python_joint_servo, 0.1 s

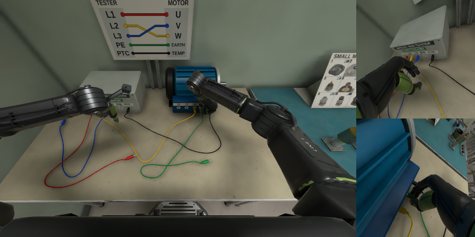R joints 68 16 -73 70 46 -109 138, 563 -139 59, 7 18 -98, 1 -98 -18, 8, tips 15 34 124, 23 57 126, 7 57 125, -10 43 56, -22 41 51. L joints 82 62 -90 126 45 -92 105, 456 280 142, 5 -5 -100, -78 -62 -1, 21, tips 15 -28 124, 23 -65 125, 6 -65 126, -10 -41 66, -21 -39 60. Torso joints 472. Base. Head 0 52. Camera 100 1 584, 62 0 -79, 0 -100 0
right.servo_j([1.184, 0.276, -1.280, 1.216, 0.801, -1.905, 2.403])
right.gripper.move(0.008)
right.move_thumb(0.015, 0.034, 0.124)
right.move_index(0.023, 0.057, 0.126)
right.move_middle(0.007, 0.057, 0.125)
right.move_ring(-0.010, 0.043, 0.056)
right.move_little(-0.022, 0.041, 0.051)
left.servo_j([1.435, 1.075, -1.576, 2.191, 0.794, -1.602, 1.828])
left.gripper.move(0.021)
left.move_thumb(0.015, -0.028, 0.124)
left.move_index(0.023, -0.065, 0.125)
left.move_middle(0.006, -0.065, 0.126)
left.move_ring(-0.010, -0.041, 0.066)
left.move_little(-0.021, -0.039, 0.060)
torso.move(0.472)
base.move(0.000, 0.000, 0.000)
head.move(0.001, 0.901)

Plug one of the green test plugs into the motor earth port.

right.servo_j([1.193, 0.278, -1.292, 1.215, 0.812, -1.899, 2.401])
right.gripper.move(0.000)
right.move_thumb(0.017, 0.059, 0.115)
right.move_index(0.021, 0.045, 0.121)
right.move_middle(0.005, 0.046, 0.120)
right.move_ring(-0.010, 0.044, 0.056)
right.move_little(-0.021, 0.041, 0.051)
left.servo_j([1.436, 1.076, -1.575, 2.192, 0.795, -1.603, 1.828])
left.gripper.move(0.022)
left.move_index(0.023, -0.064, 0.125)
left.move_middle(0.006, -0.066, 0.126)
left.move_little(-0.021, -0.039, 0.059)
